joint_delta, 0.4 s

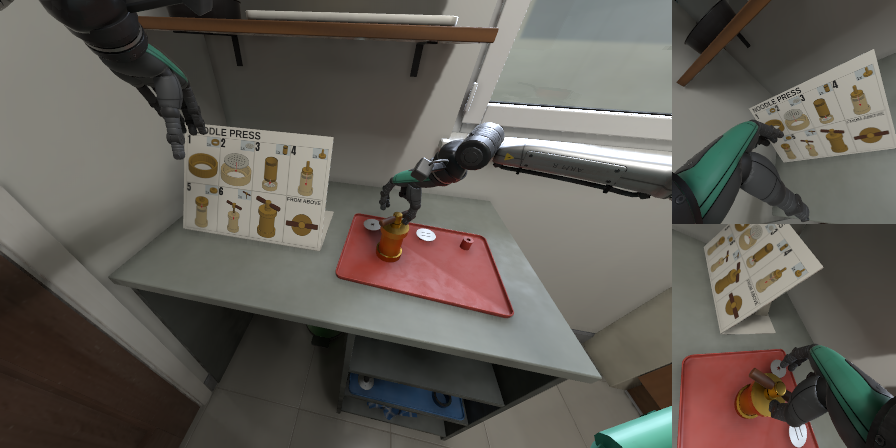R joints 127 70 -118 109 -94 50 -159, 551 -267 139, 1 1 -100, 94 34 1, 55, tips 15 21 125, 24 90 126, 6 94 125, -10 40 66, -21 39 60. L joints 103 36 -60 91 63 -98 46, 589 138 317, 0 0 -100, -100 0 0, 96, tips 15 12 123, 21 -106 124, 4 -106 125, -13 -107 122, -28 -104 102. Torso joints 211. Base. Camera 161 -19 451, 76 -18 -63, -21 -98 3

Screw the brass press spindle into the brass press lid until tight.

R499503500499501501495483t500500500i500485500m500480500r500500500l500500500 B500500500
